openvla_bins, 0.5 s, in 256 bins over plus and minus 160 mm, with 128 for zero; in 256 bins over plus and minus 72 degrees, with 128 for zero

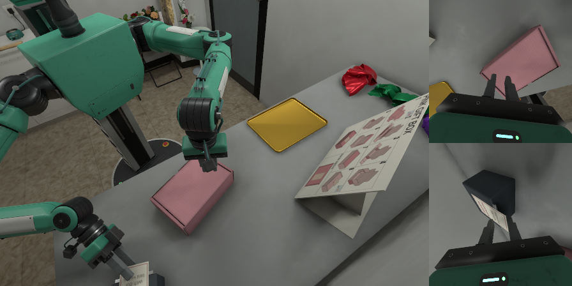R -221 333 548, 68 73 7, -6 -3 100, 30. L -14 70 608, 10 63 77, -99 8 6, 20. Base. Camera 695, -9 -63 -77

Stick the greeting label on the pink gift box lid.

125 121 115 128 128 128 0 128 128 128 128 128 128 47 128 128 128
